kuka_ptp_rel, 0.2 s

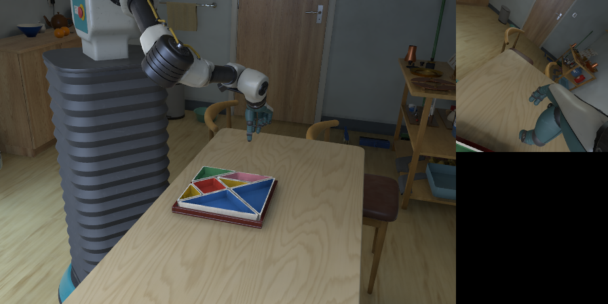R joints -28 63 118 67 -41 -20, 329 -350 890, -1 2 -100, 78 62 0, 62, tips 15 8 124, 24 85 125, 7 85 125, -10 40 66, -21 39 59. Torso joints 442. Base. Camera -482 -1410 1413, 51 76 -41, 84 -55 3

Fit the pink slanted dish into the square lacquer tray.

PTP_REL {A1 0.93, A2 -0.59, A3 0.34, A4 -0.45, A5 -1.23, A6 0.46}
